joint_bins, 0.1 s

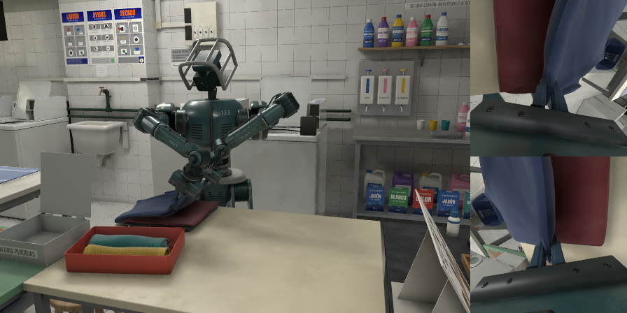R joints 101 5 -123 67 106 -96 -106, 501 -123 907, -17 -48 -86, 28 82 -51, 10. L joints 111 16 -124 115 116 -29 59, 320 -55 904, -16 -49 -86, -26 -82 51, 11. Torso joints 373. Base. Camera 1923 98 1397, -98 0 -22, 0 100 -2

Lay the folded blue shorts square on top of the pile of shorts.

125 124 129 121 128 128 127 14 126 131 126 128 127 127 125 13 128 128 128 128
